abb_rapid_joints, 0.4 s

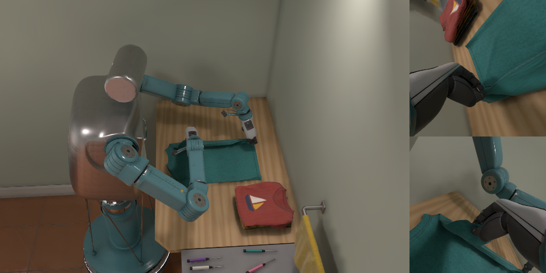R joints 66 27 -84 116 57 -33 3, 360 101 856, 3 40 -91, 8 91 40, 0, tips 16 43 122, 21 57 125, 4 53 124. L joints 66 9 -40 63 42 -79 -50, 645 112 826, 21 35 -91, -28 92 28, 1, tips 16 -41 122, 21 -56 124, 4 -56 124. Torso joints 245. Base. Camera 221 -1229 2220, 11 70 -71, 99 -14 2
T_ROB_R: MoveAbsJ [66.2,26.8,-83.9,116.1,56.6,-33.4,2.6], vmax, fine, tool0;
T_ROB_R: g_MoveTo 0.0;
T_ROB_R: Set_thumb [16.0,42.9,122.3];
T_ROB_R: Set_index [21.0,56.5,124.9];
T_ROB_R: Set_middle [4.3,52.7,123.8];
T_ROB_L: MoveAbsJ [65.6,9.1,-40.4,63.4,41.9,-79.3,-49.8], vmax, fine, tool0;
T_ROB_L: g_MoveTo 0.5;
T_ROB_L: Set_thumb [16.3,-40.8,122.0];
T_ROB_L: Set_index [20.8,-56.5,123.8];
T_ROB_L: Set_middle [4.4,-56.2,123.8];
Set_torso [245.0];
Set_base [0.0,0.0,0.0];

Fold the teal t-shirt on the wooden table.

T_ROB_R: MoveAbsJ [64.1,32.6,-86.9,116.0,60.8,-24.1,-5.1], vmax, fine, tool0;
T_ROB_R: g_MoveTo 0.2;
T_ROB_R: Set_thumb [17.2,54.5,117.7];
T_ROB_R: Set_index [20.2,45.5,120.8];
T_ROB_R: Set_middle [4.8,50.5,122.0];
T_ROB_L: MoveAbsJ [65.3,7.2,-43.0,62.9,38.0,-78.2,-47.3], vmax, fine, tool0;
T_ROB_L: g_MoveTo 0.0;
T_ROB_L: Set_thumb [16.5,-51.5,117.8];
T_ROB_L: Set_index [19.9,-48.5,120.8];
T_ROB_L: Set_middle [4.6,-54.0,122.6];
